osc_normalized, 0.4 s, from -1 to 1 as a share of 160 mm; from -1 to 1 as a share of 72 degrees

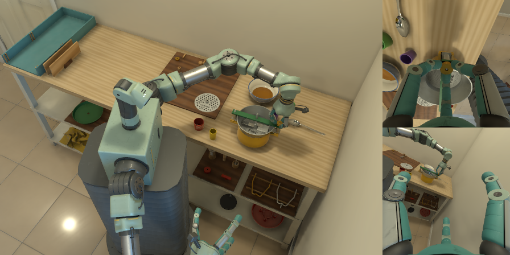R 380 -344 397, 37 92 -10, 93 -37 -4, 142, tips 0 -82 147, 71 41 147, -71 41 147. L 616 278 155, 0 0 -100, 32 -95 0, 21, tips 0 19 146, 16 -9 147, -15 -9 146. Base. Camera 358 -790 1421, -9 62 -78, 99 12 -2

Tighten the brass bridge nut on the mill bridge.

[0.000, 0.000, 0.000, 0.000, 0.000, 0.000, -1.00, 0.000, 0.000, 0.000, 0.000, 0.000, 0.000, 0.000, 0.000, 0.000, 0.004, 0.004, -0.006, -0.004, 0.004, -0.634, 0.91, 0.000, -0.005, 0.001, -0.002, 0.001, 0.002, 0.001, -0.002, 0.000, 0.000, 0.000, 0.000]
